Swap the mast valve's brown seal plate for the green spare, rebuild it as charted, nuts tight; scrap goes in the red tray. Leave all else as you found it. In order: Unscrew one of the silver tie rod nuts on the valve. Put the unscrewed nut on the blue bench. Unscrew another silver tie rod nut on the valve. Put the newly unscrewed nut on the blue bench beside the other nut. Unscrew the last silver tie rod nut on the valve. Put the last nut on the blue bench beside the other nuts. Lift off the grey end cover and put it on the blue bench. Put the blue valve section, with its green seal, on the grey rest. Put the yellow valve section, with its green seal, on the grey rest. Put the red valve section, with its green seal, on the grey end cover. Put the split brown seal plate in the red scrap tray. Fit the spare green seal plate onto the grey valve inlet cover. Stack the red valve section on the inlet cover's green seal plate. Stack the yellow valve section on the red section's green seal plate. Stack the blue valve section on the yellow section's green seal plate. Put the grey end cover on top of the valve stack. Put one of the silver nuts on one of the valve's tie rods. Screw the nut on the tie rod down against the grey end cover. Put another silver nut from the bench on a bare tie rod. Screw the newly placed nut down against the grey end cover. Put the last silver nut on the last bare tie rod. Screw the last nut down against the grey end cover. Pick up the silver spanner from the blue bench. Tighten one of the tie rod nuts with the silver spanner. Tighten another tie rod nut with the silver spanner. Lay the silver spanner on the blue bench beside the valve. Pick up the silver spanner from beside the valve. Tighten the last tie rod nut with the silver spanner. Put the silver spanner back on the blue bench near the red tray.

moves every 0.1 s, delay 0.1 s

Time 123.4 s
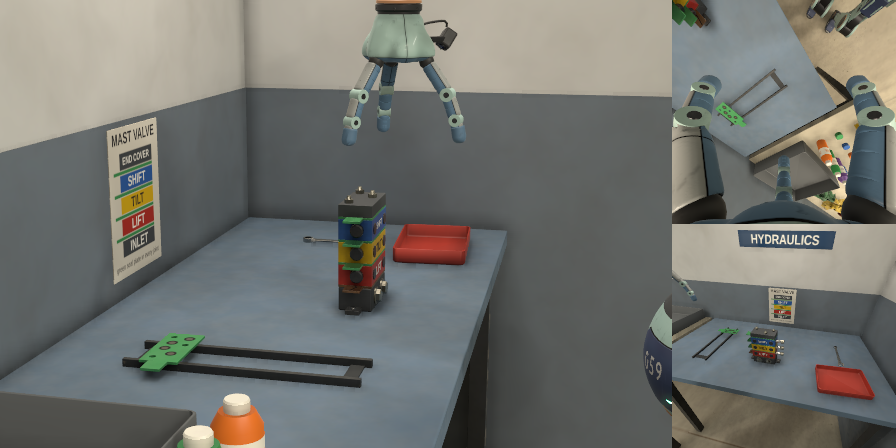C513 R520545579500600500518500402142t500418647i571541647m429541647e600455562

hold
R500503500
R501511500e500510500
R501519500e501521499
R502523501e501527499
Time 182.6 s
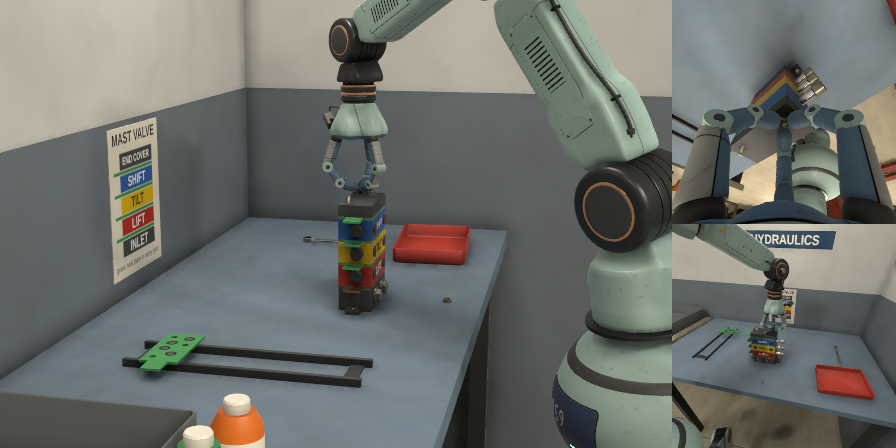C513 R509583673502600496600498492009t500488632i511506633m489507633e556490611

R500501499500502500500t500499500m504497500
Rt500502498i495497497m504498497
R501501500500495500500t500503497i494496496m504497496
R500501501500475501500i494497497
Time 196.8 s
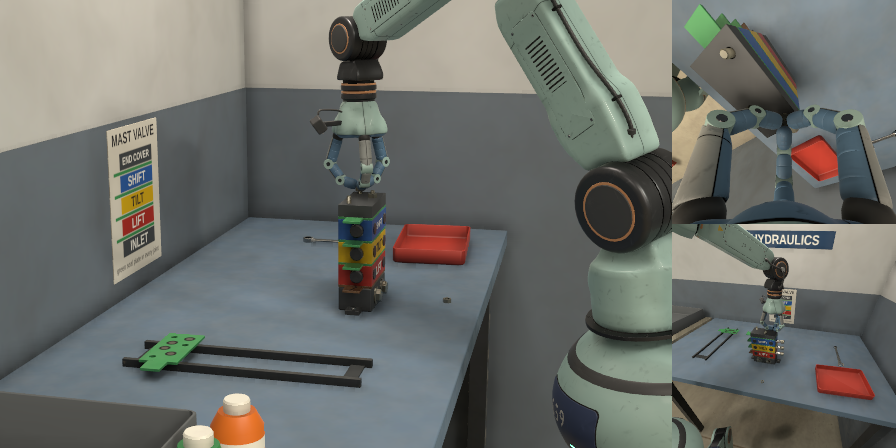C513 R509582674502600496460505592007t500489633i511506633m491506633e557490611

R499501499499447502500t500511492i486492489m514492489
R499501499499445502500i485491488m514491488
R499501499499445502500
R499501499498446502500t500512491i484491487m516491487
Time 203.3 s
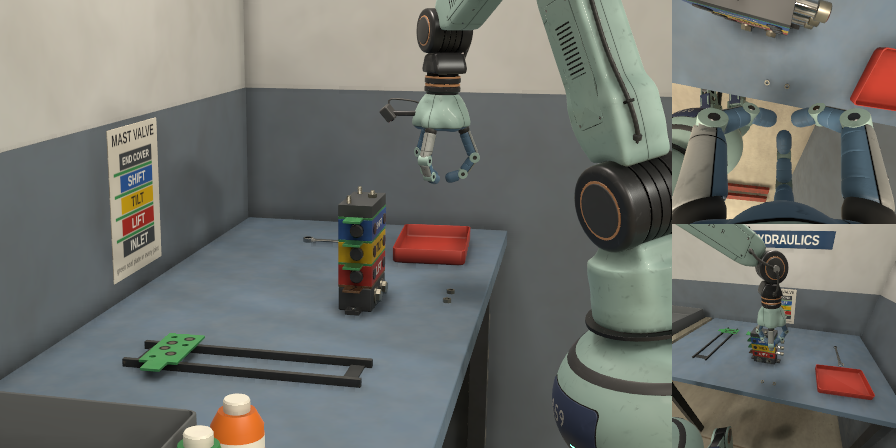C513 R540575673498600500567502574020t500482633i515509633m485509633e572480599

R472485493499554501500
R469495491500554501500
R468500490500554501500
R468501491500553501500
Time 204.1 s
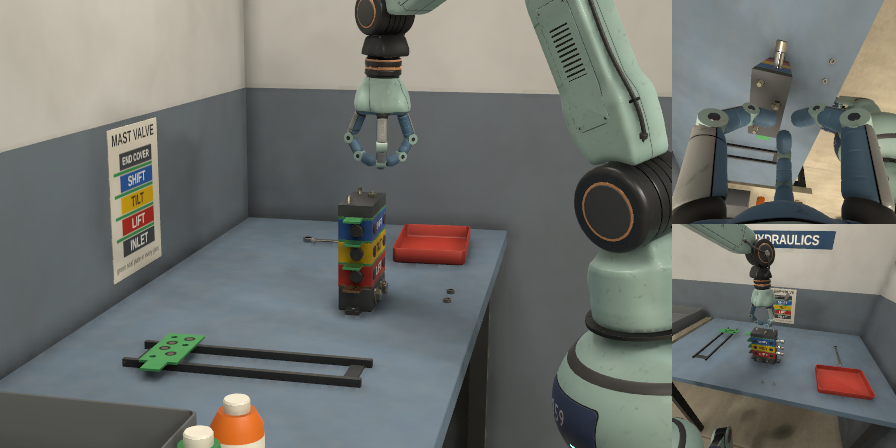C513 R515571665498600504580504440020t500482633i515509633m485509633e566482597

R495500498500510501500
R499500500
hold
hold
R500508500
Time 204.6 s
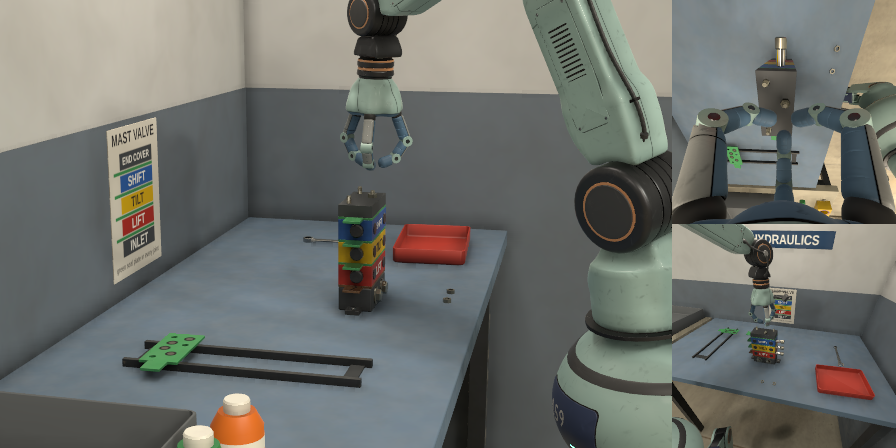C513 R514572665498600504575504434020t500482633i515509633m485509633e566482597

R500516500
R500520500
R500521499
R500519499
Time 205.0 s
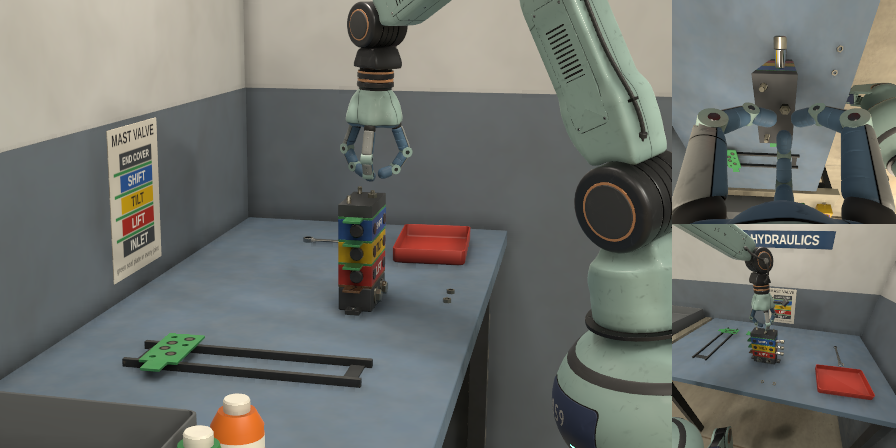C513 R514579665498600504575504434020t500482633i515509633m485509633e564483599

R500514500500500500500
R501508500
hold
hold
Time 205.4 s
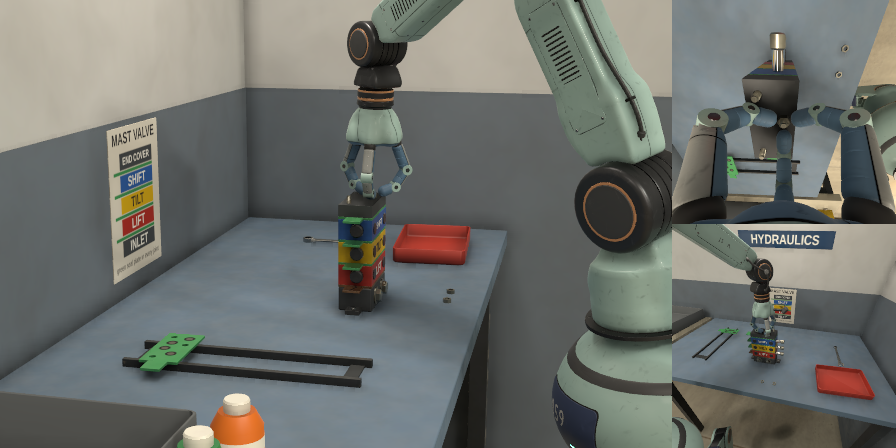C513 R514584665498600504575504434020t500482633i515509633m485509633e563484600

Rt500506500i496497500m505497500
hold
Rt500505500i495497500m505497500
Rt500500499i495498500m505497500
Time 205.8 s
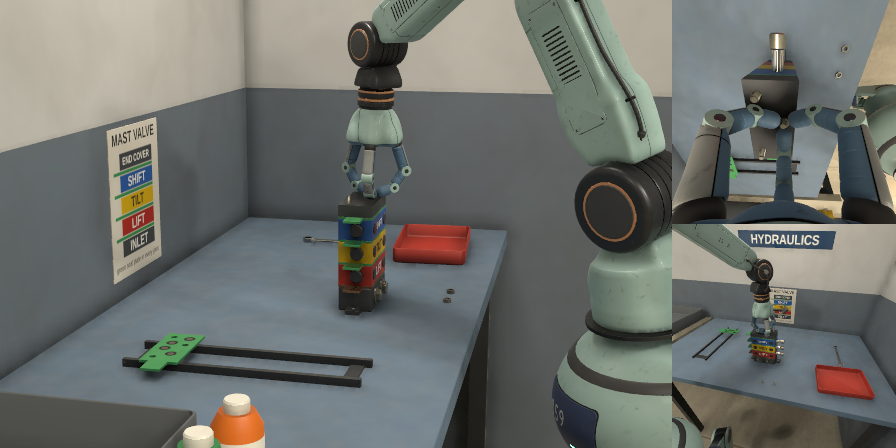C513 R514584665498600504575504434010t500487633i512506633m489506633e563484600

Ri495498499m505497499
Rt500504498i496498497m504498497
Rt500505498i495498496m505498496
Rt500504498i496498496
hold
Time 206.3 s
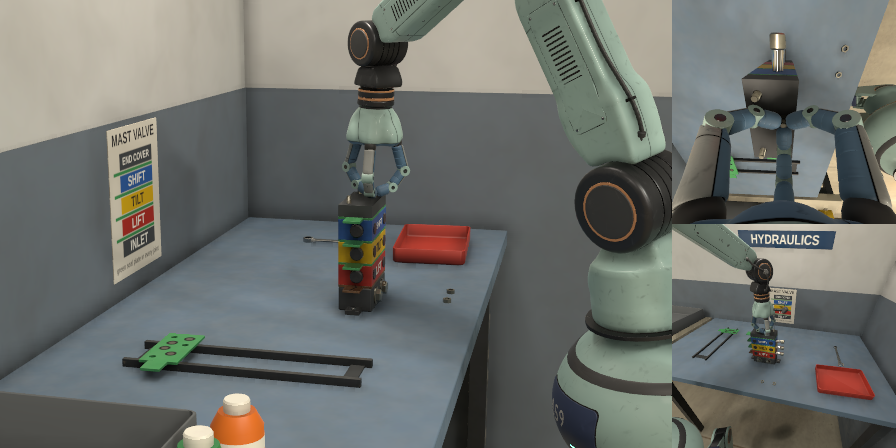C513 R514583665498600504575504434008t500488632i510506633m490506633e563483600

Rt500504498i495496496m505496496
Rt500505497m506496495
R500501500500496500500i493496495
R500501500500477499500t500506496m507495494
R500501500500456498500i492495494m508495493
R500501500501447498500
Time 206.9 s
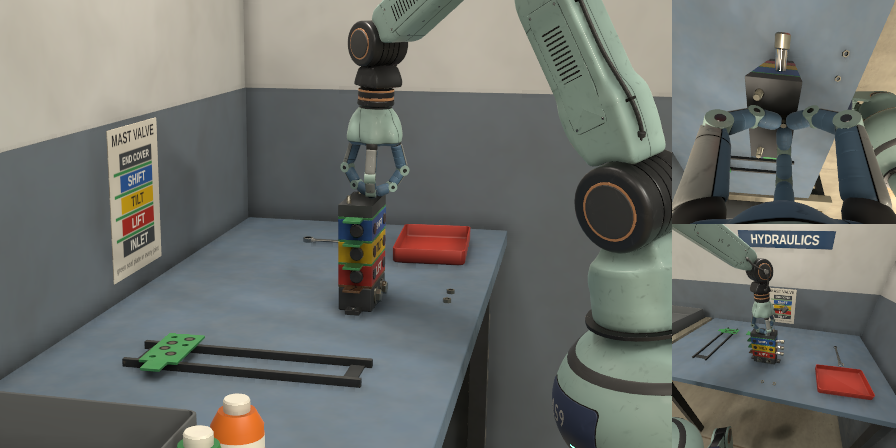C513 R514583665498600503588504453007t500488632i510506633m490506633e563484600

R500501500501445498500t500507496i491494493m509494493
R500500500501446498500t500508495i490494492m510494492
R500500500501446498500
R500501500501446498500t500509494i489493491m511493491
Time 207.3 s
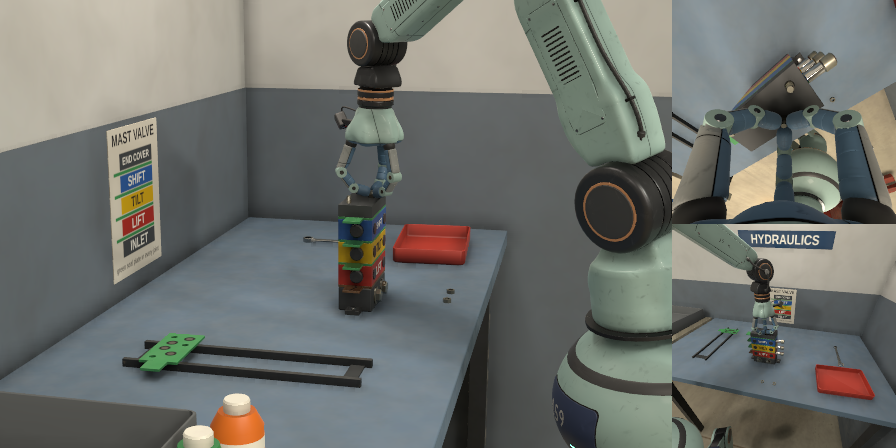C513 R514583665498600503594501533007t500488632i510506633m490506633e563484600

R500501500501444498500i488492490m512492490
R500500500501445498500
R500500500501445498500t500510493i487492489m513492489
R500501500501446498500t500511493i486491488m514491488
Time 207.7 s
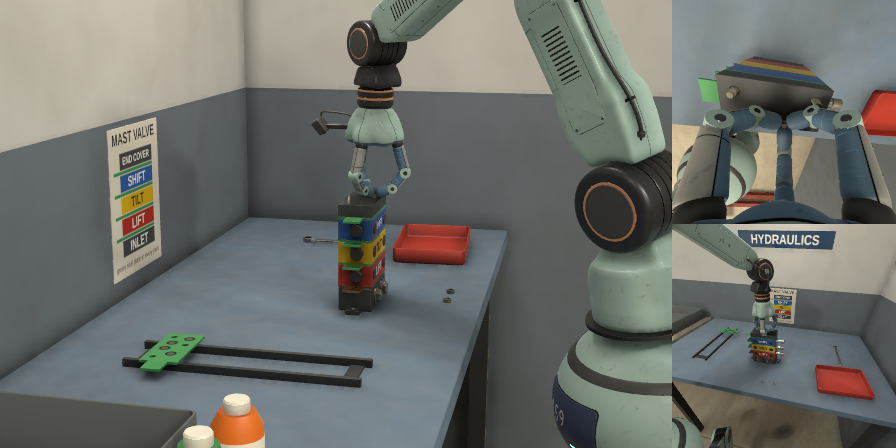C513 R514583665498600503538498593007t500488632i510506633m490506633e563484600

R500501500501445498500
R500500500501445498500t500511492i485491487m515490487
R500501500501444498500t500512492i484490486m516490486
R500501500501445498500
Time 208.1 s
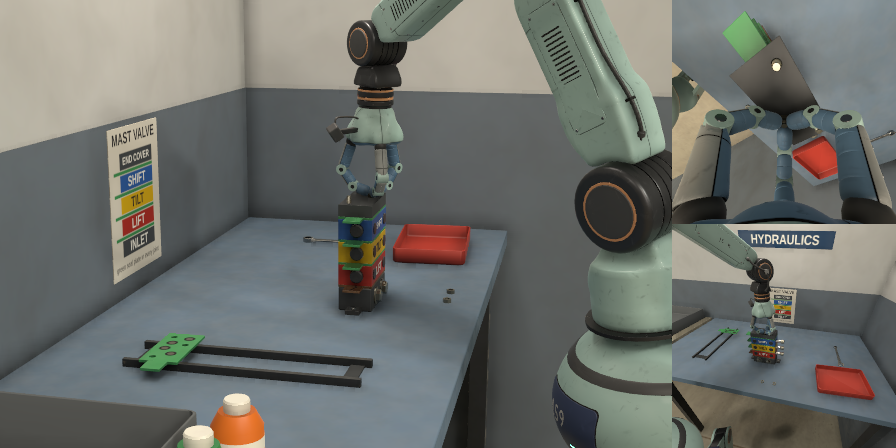C513 R514583665498600503457496590007t500488632i510506633m490506633e563484600

R500501500501445498500t500513491i483489485m517489485
R500501500501446498500t500513490i482489484m517489484
R500501499501444498500t500514490m518489483
R500501499501445498500
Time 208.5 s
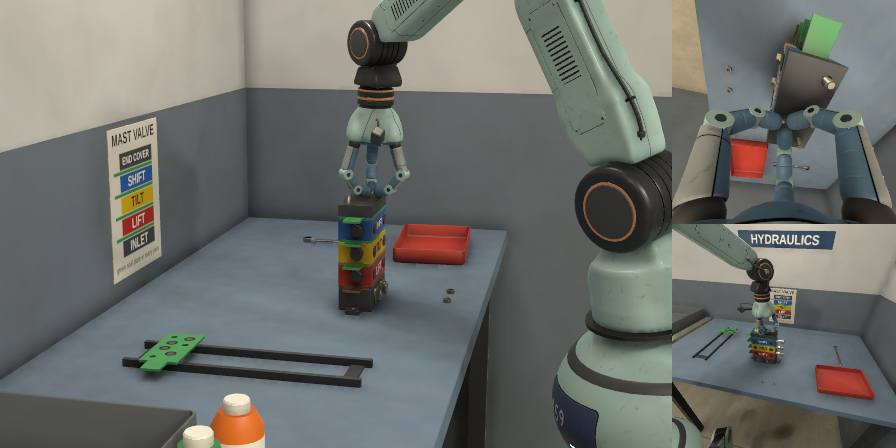C513 R514583665498600503404497527007t500489632i510507633m490506633e563484600

R500501499501446498500
R500501499501445498500
R500501499502446498500
R500501499502446498500
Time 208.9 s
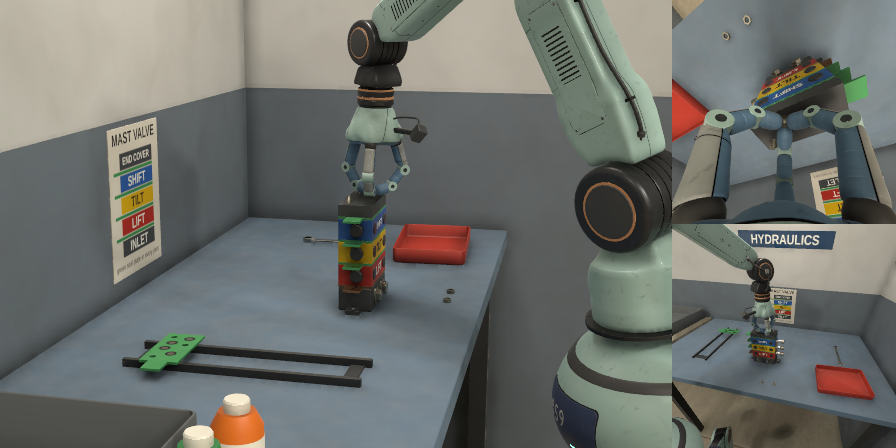C513 R514583665498600503415500447007t500489632i510507633m490506633e563484600

R500501499501446498500
R500501500501445498500
R500501500501446498500
R500501499501446498500
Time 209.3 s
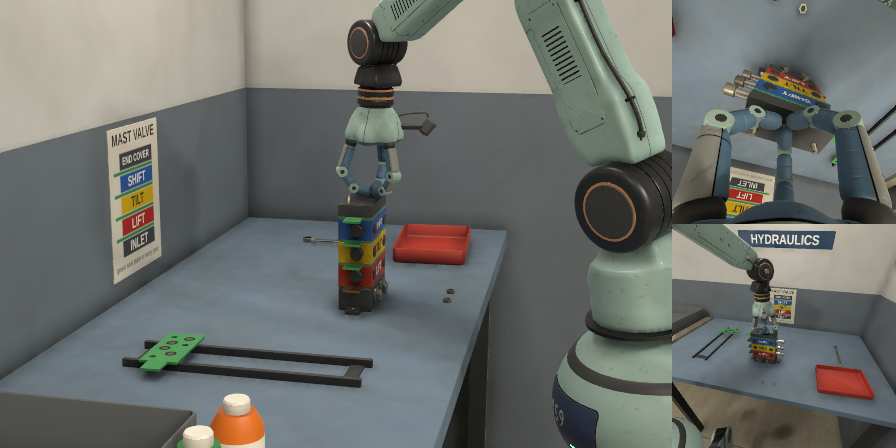C513 R514583665498600503482503402007t500488632i510506633m490506633e563484600

R500501500501449498500t500511492i486491489m514491488
R500501500501468499500t500504498i495497497m505497497
R500500500501489500500t500499500i501500500m499500500
Rt500497500i503502500m497502500
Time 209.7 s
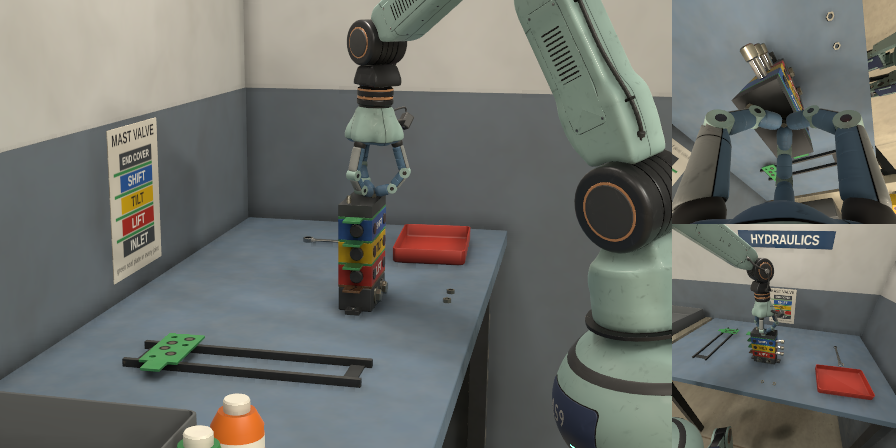C513 R514583665498600503540504409007t500488633i510506633m490506633e563484600

Rt500494500i505503500m495503500
Rm495503500
hold
hold
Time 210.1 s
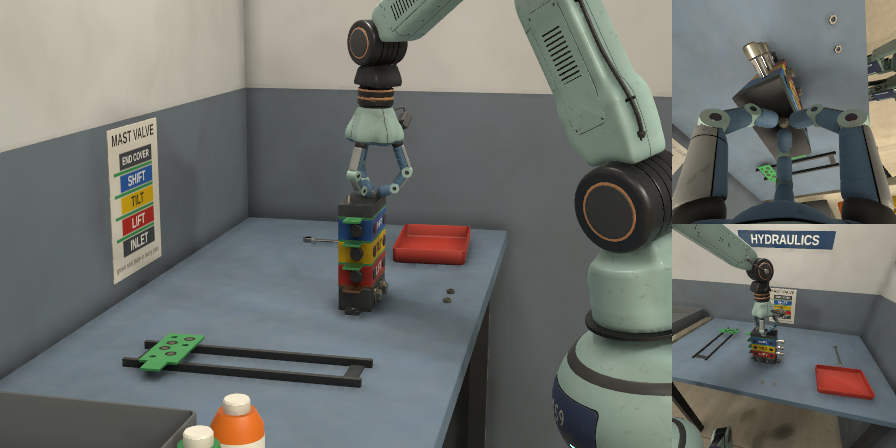C513 R514583665498600503541504409018t500483633i514509633m486509633e563484600

Rm499500500
hold
R500499500500504500500
R500499500499524501500
R500499500499546501500
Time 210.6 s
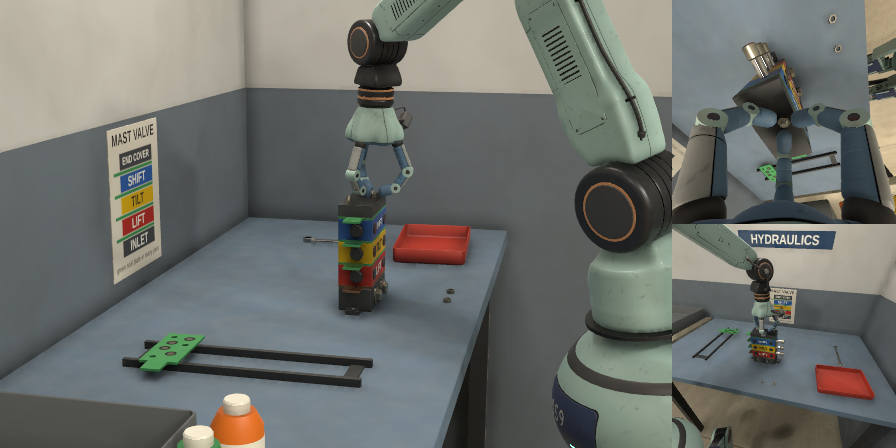C513 R514583665498600503534504406019t500482633i515509633m485509633e563483600

R500499500499556502500
R500499500499558502500
R500500500499558502500
R500500500499557502500
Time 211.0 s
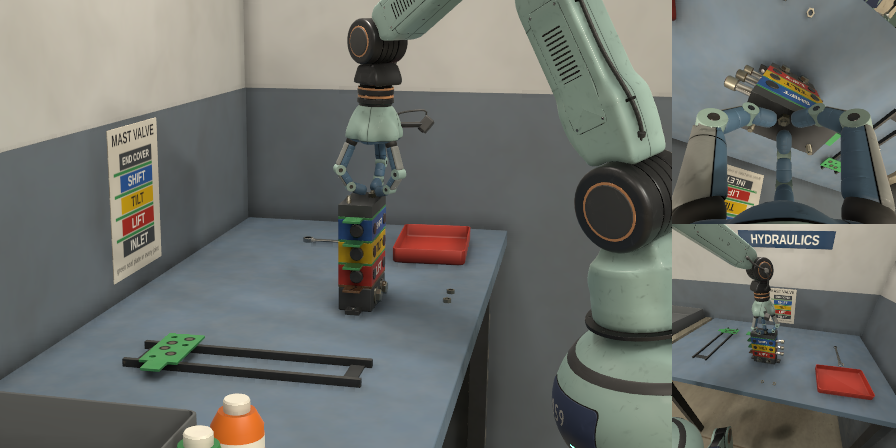C513 R514582665498600504453502412020t500482633i515509633m485509633e563483600

R500500500499556502500
R500500500499557502500
R500500500499558502500
R500500500498557502500
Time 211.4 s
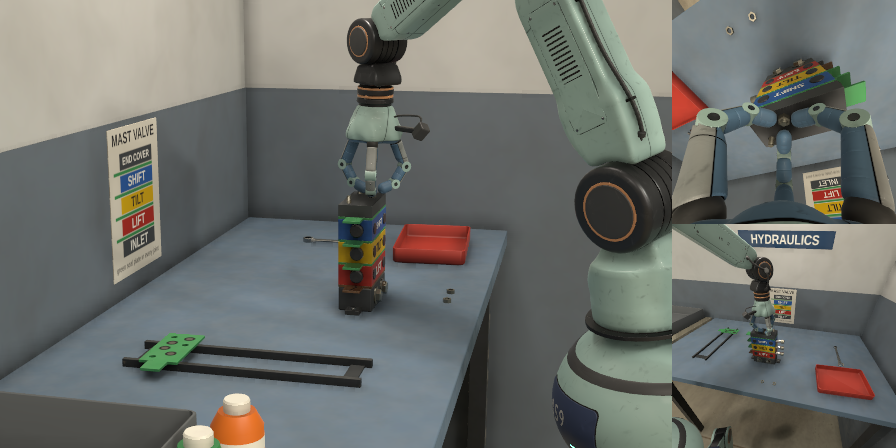C513 R514583665498600504402499479020t500482633i515509633m485509633e563483600

R500500500498557503500
R500500500499557502500
R500500500499557502500
R500500500499557502500
